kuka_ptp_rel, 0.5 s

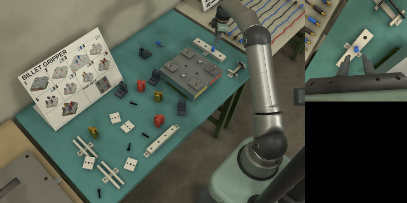R joints 37 52 -2 61 4 66 96, 579 -405 120, 4 2 -100, -70 72 -2, 32. Torso joints 539. Base. Camera -17 663 1251, 40 -40 -82, -71 -71 0

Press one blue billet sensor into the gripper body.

PTP_REL {A1 -0.19, A2 3.24, A3 1.22, A4 -0.58, A5 -2.56, A6 -1.91, A7 1.12}
